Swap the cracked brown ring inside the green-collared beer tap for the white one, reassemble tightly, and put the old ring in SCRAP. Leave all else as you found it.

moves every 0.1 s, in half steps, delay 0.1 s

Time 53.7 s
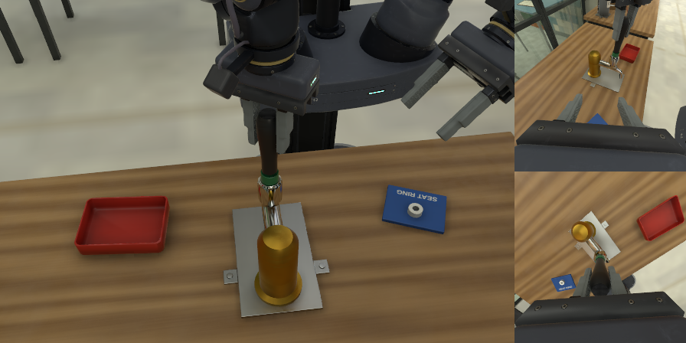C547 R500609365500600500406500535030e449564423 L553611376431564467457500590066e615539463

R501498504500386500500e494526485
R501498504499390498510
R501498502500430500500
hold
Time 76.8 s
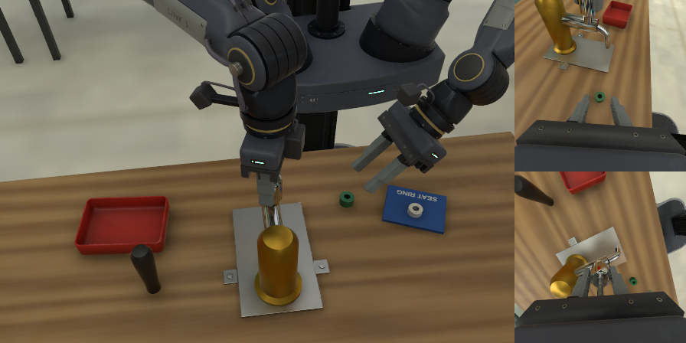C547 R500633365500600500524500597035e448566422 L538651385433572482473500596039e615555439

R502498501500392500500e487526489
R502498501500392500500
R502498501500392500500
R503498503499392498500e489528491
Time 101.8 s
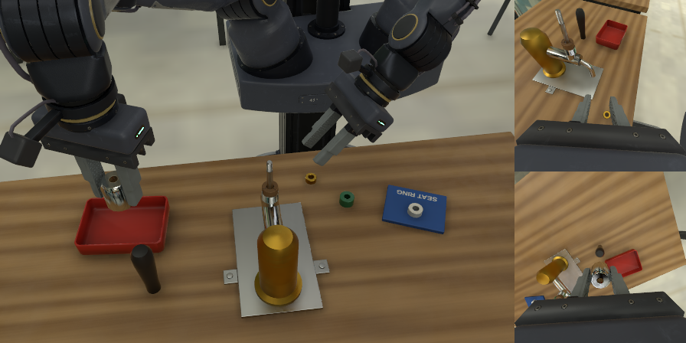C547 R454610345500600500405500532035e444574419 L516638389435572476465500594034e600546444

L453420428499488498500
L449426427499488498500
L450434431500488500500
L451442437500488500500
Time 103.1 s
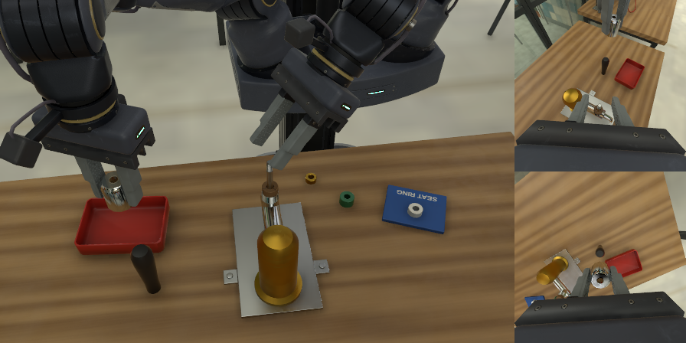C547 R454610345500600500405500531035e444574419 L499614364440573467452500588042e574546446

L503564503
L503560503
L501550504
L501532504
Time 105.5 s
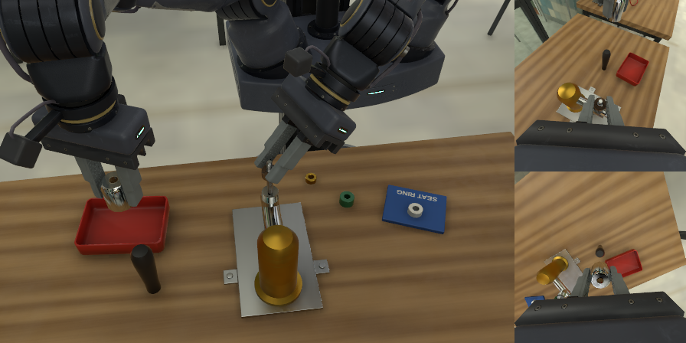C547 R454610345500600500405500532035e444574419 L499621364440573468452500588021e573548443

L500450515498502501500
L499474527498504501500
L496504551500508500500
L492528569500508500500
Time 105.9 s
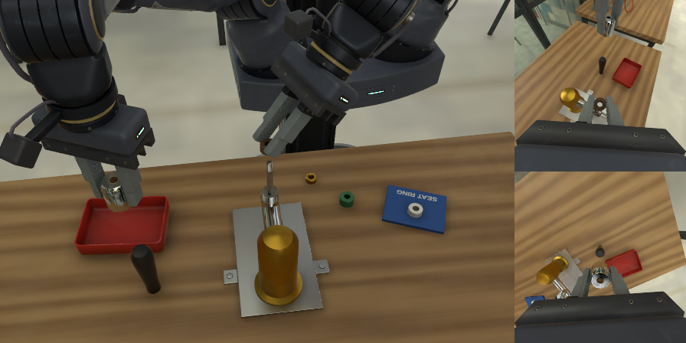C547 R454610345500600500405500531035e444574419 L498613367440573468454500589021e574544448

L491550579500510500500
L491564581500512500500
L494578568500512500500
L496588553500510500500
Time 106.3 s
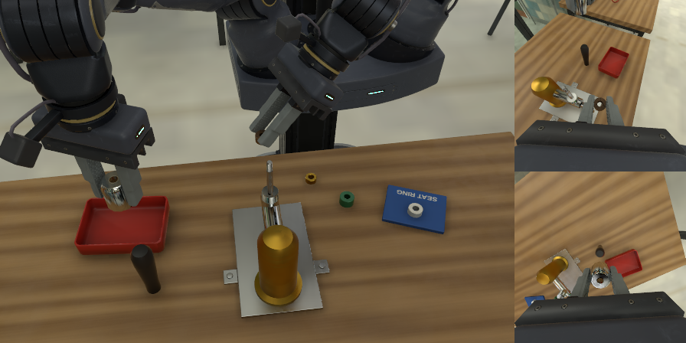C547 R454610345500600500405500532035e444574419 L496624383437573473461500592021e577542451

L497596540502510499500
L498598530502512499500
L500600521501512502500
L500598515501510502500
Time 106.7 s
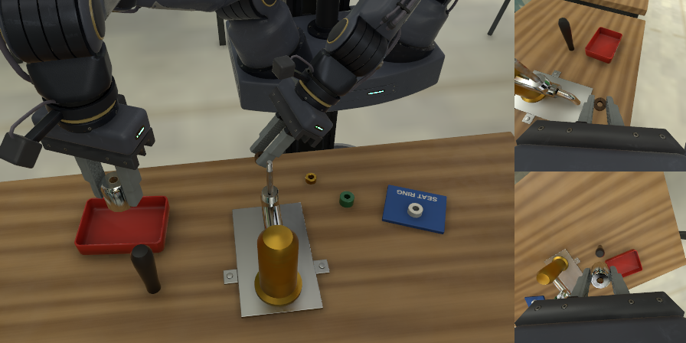C547 R454610345500600500405500531035e444574419 L495644390436574479468500595021e580548441

L500578508500508500500
L500560506500506500500
L501538504
L503524503498500501517
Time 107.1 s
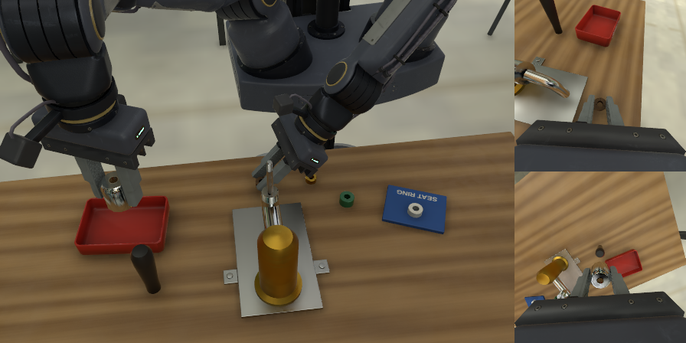C547 R454610345500600500405500532035e444574419 L495660392434573482473499596021e582560429

L502510501498500501500
hold
hold
hold
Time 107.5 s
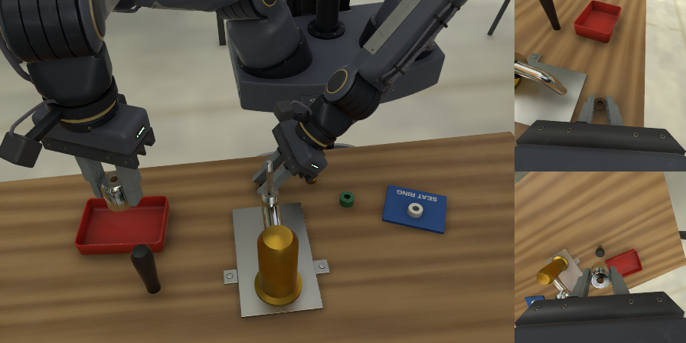C547 R454610345500600500405500531035e444574419 L495662392434573482473500596023e584564426

hold
hold
hold
L509486504
L520474505500498500500
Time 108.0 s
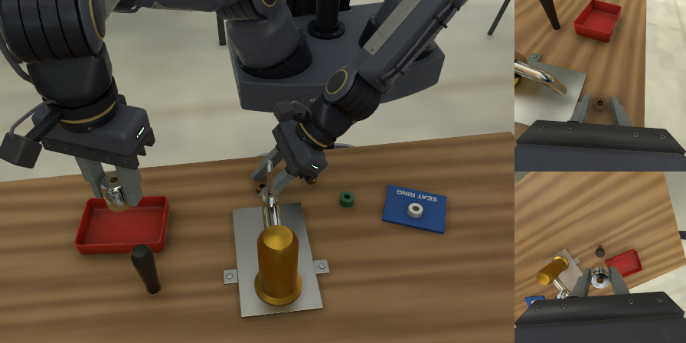C547 R454610345500600500405500532035e444574419 L495663392434573482473500596038e583564426

L544462502500492500500
L570460499500484500500
L592464493500480500500
L603472488500478500508
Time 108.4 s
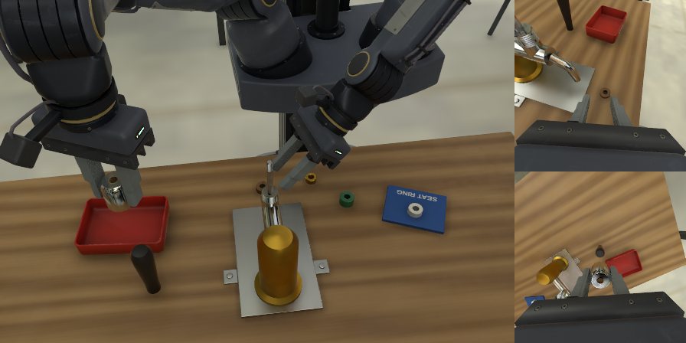C547 R454610345500600500405500531035e444574419 L506655392436573477466500594038e590557431

L610478486500476500500
L612482485500476500500
L614486483500476500500
L611490482500478500500
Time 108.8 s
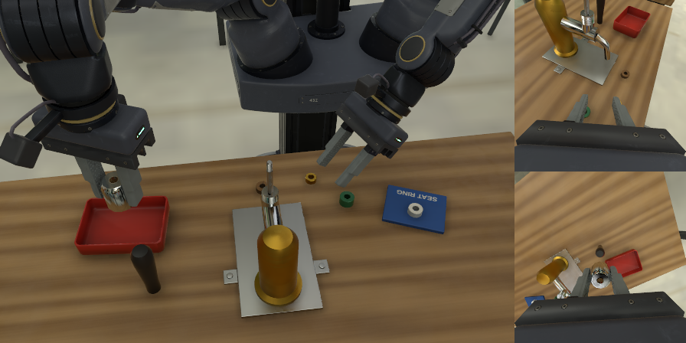C547 R454610345500600500405500532035e444574419 L528651388441573466450500587046e606552439

L609492482498478501500
L610492484498478501500
L605494483501478502500
L595494484501480502500
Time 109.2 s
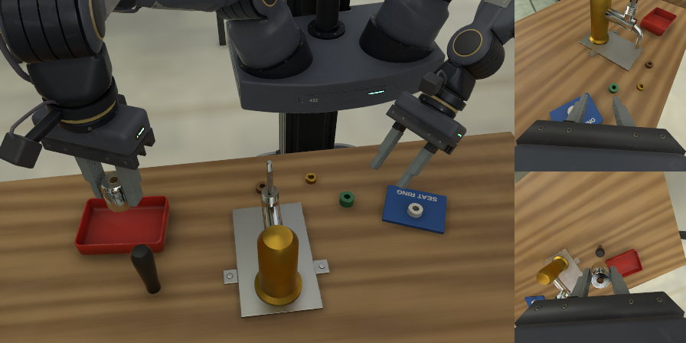C547 R454610345500600500405500532035e444574419 L551649384447572456437500578046e620550447

L570496489500486500500
L542498495500490500500
L520500498
hold
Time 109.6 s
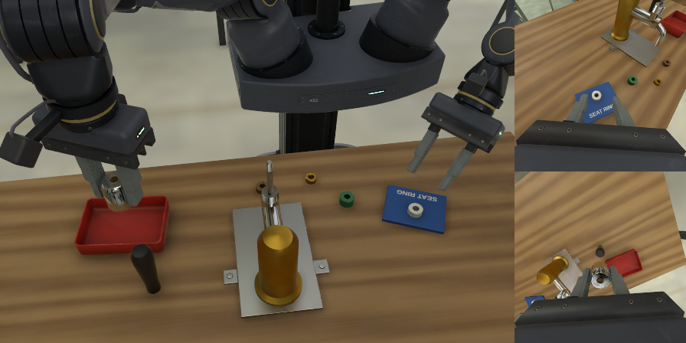C547 R454610345500600500405500532035e444574419 L564649382450572452430499571046e627550453

L501498502
L501498502
L500500500
L495508489
L488522478
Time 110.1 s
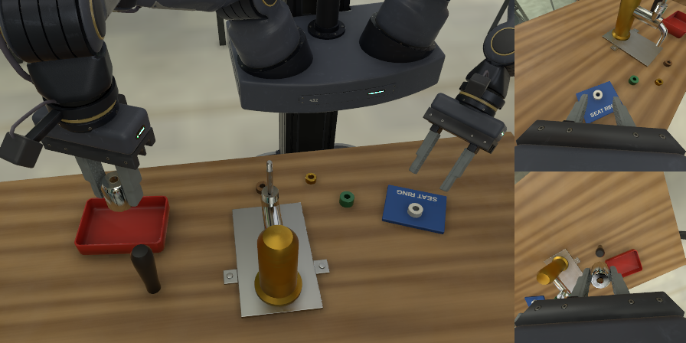C547 R454610345500600500405500531035e444574419 L564649381451572452430500571046e628550453

L480540472
L478552475500500500492
L483544482
L492528492
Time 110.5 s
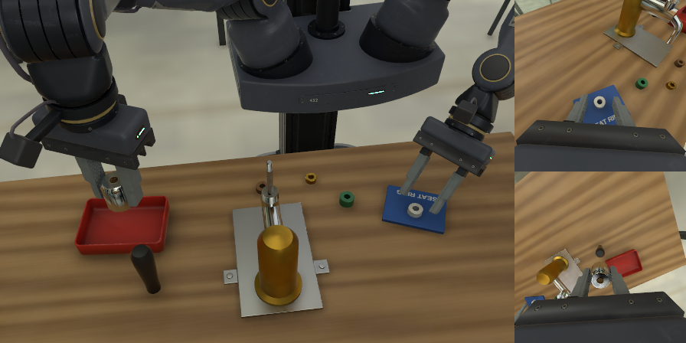C547 R454610345500600500405500532035e444574419 L560656376451572452430499571046e627557444

L498510499
hold
hold
L501500502500500500478
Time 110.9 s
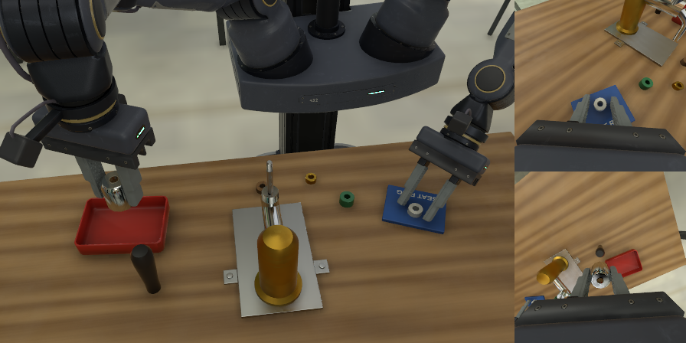C547 R454610345500600500405500532035e444574419 L559660375451572452430499571038e628561440

hold
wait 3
L501498502500500500494
hold
hold
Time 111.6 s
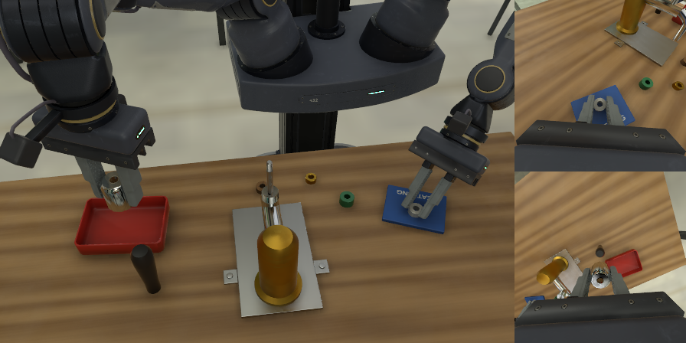C547 R454610345500600500405500532035e444574419 L559660375451572452430499571021e628561440

L501484502
L499464502498502501500
L490434501498506501500
L475412499500508500500
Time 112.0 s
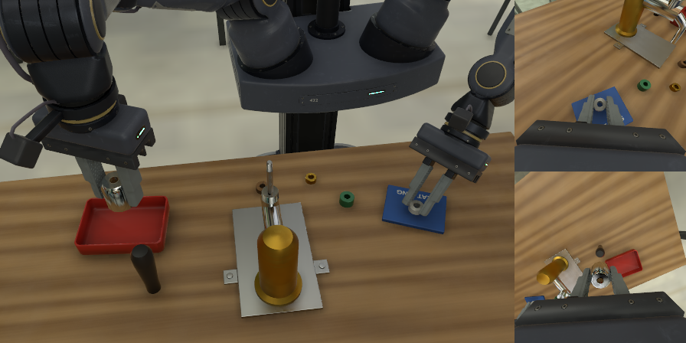C547 R454610345500600500405500531035e444574419 L559657375450572452430500571021e626558442

L455404494500510500500
L437406490500510500500
L423412486500512500500
L415422486500512500500
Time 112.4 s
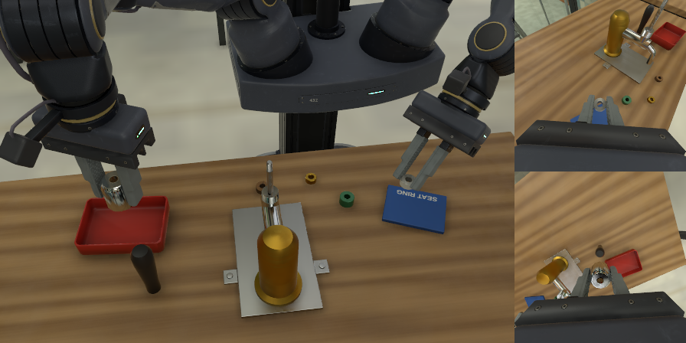C547 R454610345500600500405500532035e444574419 L550639373447572455435500576021e611544450

L408426484500512500500
L406432484498510501500
L402436484498510501500
L402442484500510500500
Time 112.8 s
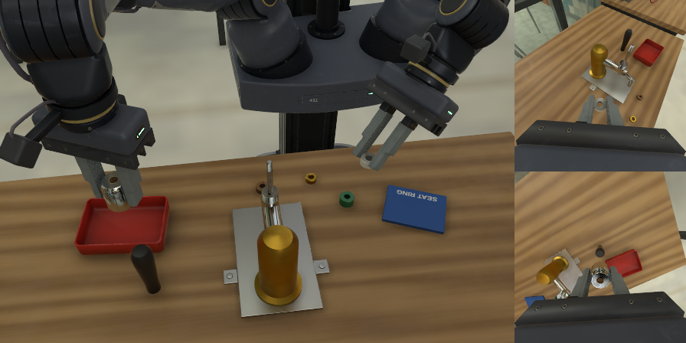C547 R454610345500600500405500532035e444574419 L534625370444572459441499581021e596540453

L400446484500512500500
L400450484498512501500e442518477
L408466484498510501500
L422482487498508501500
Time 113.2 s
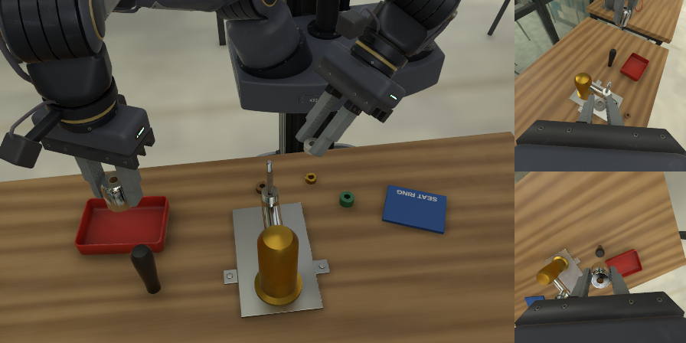C547 R454610345500600500405500531035e444574419 L510612366441573464448500586021e582541450

L448510492
L477530498501502502500
L494534502501502502500
L502524501
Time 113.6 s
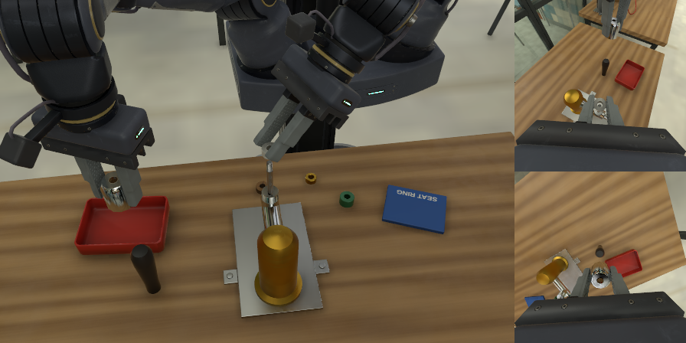C547 R454610345500600500405500532035e444574419 L498613364440572467452500588021e574545446

hold
L501502504
L501498504
hold
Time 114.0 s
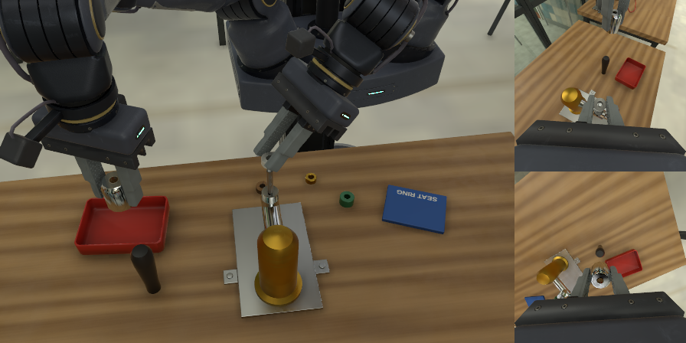C547 R454610345500600500405500531035e444574419 L498617364439572467452500588021e575546445

L502500501
L502506501
L502514501
L501518504
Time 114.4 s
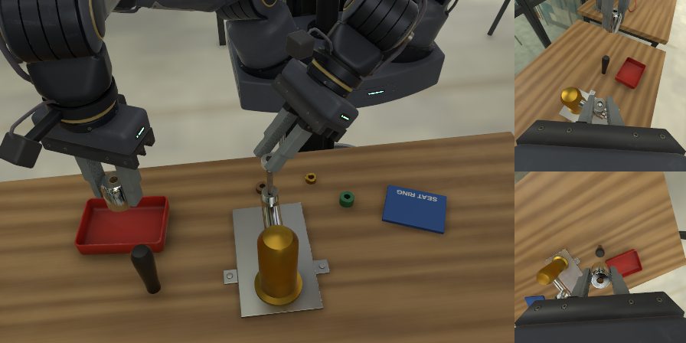C547 R454610345500600500405500532035e444574419 L498617363439572467452500588021e575547444

L501518504
L502510501
L502504501
hold
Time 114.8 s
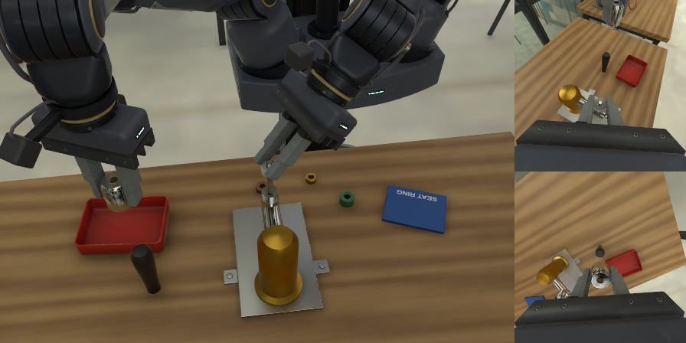C547 R454610345500600500405500532035e444574419 L498621363439572467452500588021e575548443

hold
L502510501
L502524501
L502538501
L501542504
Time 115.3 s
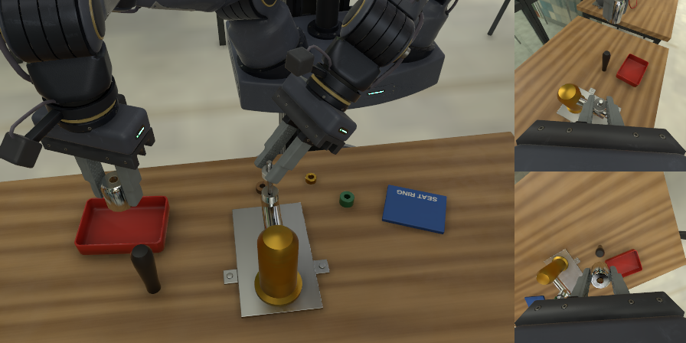C547 R454610345500600500405500532035e444574419 L498623363439572467452500588021e575548442

L501534504
L501520504500500500517
hold
L502502501
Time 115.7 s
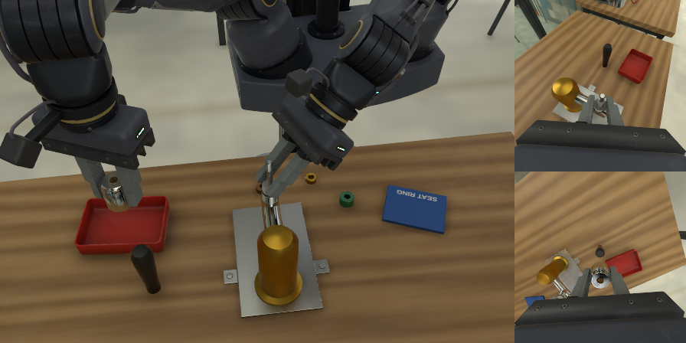C547 R454610345500600500405500531035e444574419 L498631364439572467452500588021e575551439

hold
hold
hold
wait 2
L523478514
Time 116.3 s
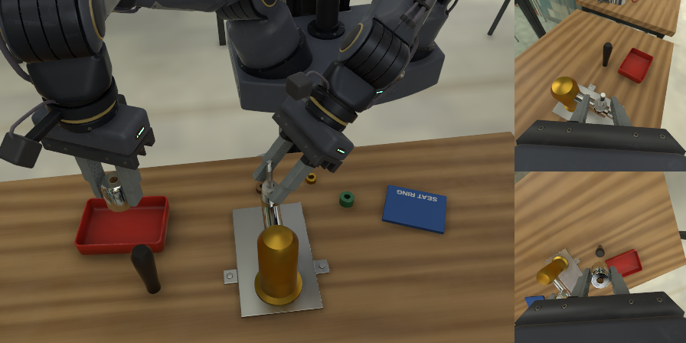C547 R454610345500600500405500531035e444574419 L498631363439572467452500588038e575551439

L543460528
L554456539500504500500
L557470548500508500500
L555494564500512500500
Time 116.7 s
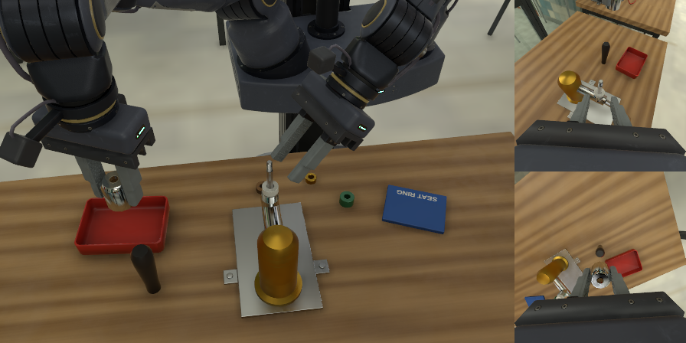C547 R454610345500600500405500531035e444574419 L507625369439572468454500589038e581546444

L552520575500512500504
L543540579500514500500
L537554579500514500500
L531564574500512500500
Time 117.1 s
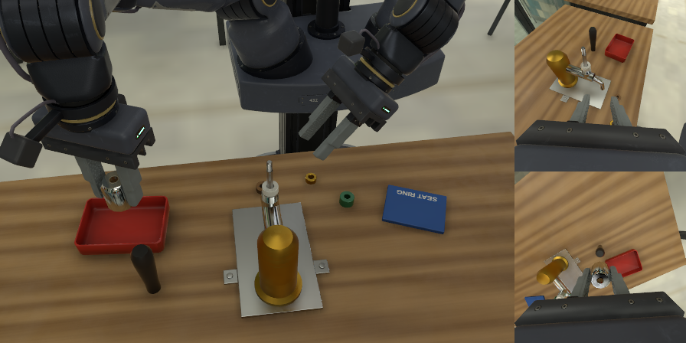C547 R454610345500600500405500531035e444574419 L516628382436572473461500592038e594542449

L527570567501512502500
L521572554501512502500
L515568539500512500500
L508552523500508500500
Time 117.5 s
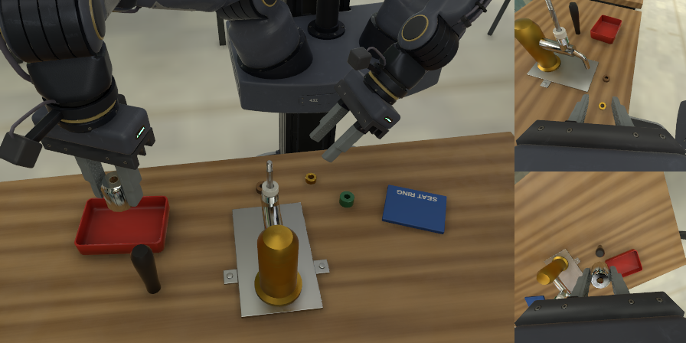C547 R454610345500600500405500532035e444574419 L522644396433572479470500595042e605547444

L503532512500504500500
L501516504500502500500
hold
L502498501
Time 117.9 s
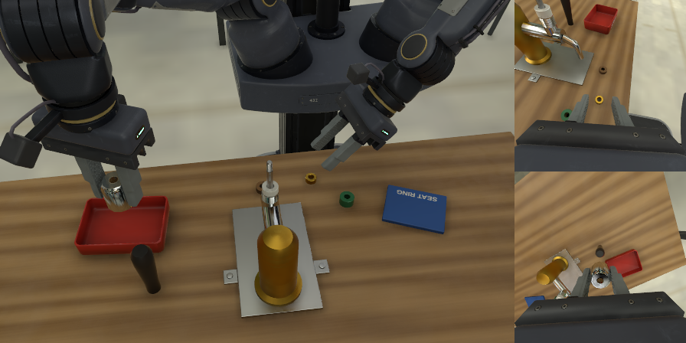C547 R454610345500600500405500531035e444574419 L522651398433572481473500596042e609553439

hold
L501500502500500500492
L496514499
L489528497
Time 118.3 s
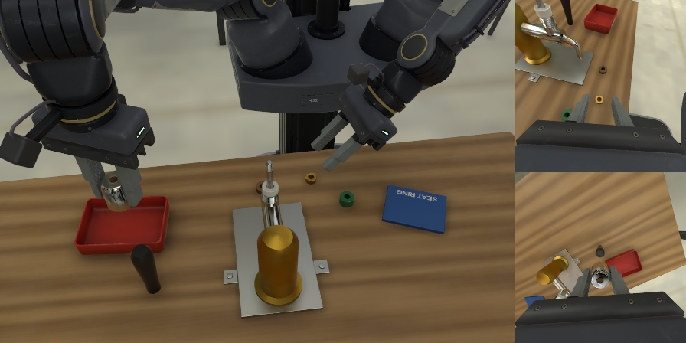C547 R454610345500600500405500531035e444574419 L522651398433572481473500596042e609553438

L482542497
L480548495
L482540497
L491524498
